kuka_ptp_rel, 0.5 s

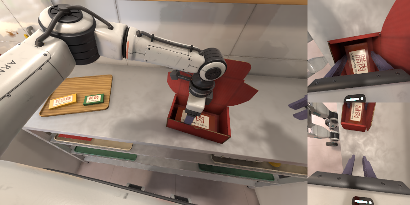R joints 128 72 -119 94 -65 89 -61, 441 -381 146, 4 26 -97, 99 -15 0, 30. L joints 100 -1 -105 83 98 -75 -17, 442 -72 19, 8 -1 -100, 99 -15 8, 95. Torso joints 271. Base. Head 12 50. Camera 145 15 435, 63 13 -77, 20 -98 0

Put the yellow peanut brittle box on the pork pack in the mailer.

R: PTP_REL {A1 -0.03, A2 -0.08, A3 0.00, A4 -0.11, A5 0.02, A6 0.00, A7 -0.04}
L: PTP_REL {A1 7.80, A2 9.08, A3 4.56, A4 6.21, A5 6.39, A6 -6.08, A7 -2.95}
L: GRIP(95.4)
